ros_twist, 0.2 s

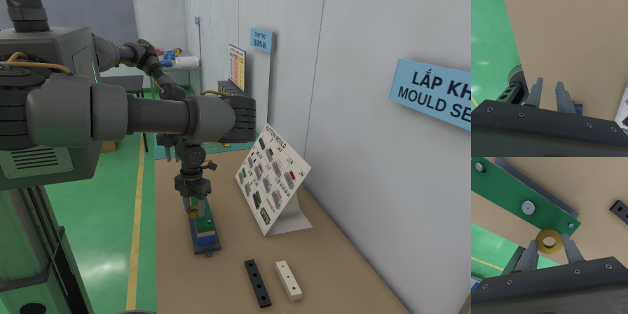R 353 26 138, -1 -1 -100, 69 -73 0, 48. L 318 400 142, 0 0 -100, 93 -36 0, 26. Base. Camera 274 -735 728, 25 85 -46, 96 -28 0

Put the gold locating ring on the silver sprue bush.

right_twist: {linear: {x: 0.088, y: 0.188, z: -0.006}, angular: {x: 0.00, y: 0.00, z: 0.00}}
right_gripper: {position: 0.039}
left_twist: {linear: {x: 0.000, y: 0.000, z: 0.000}, angular: {x: 0.00, y: 0.00, z: 0.00}}
left_gripper: {position: 0.026}
cmd_vel: {linear: {x: 0.000, y: 0.000}, angular: {z: 0.00}}
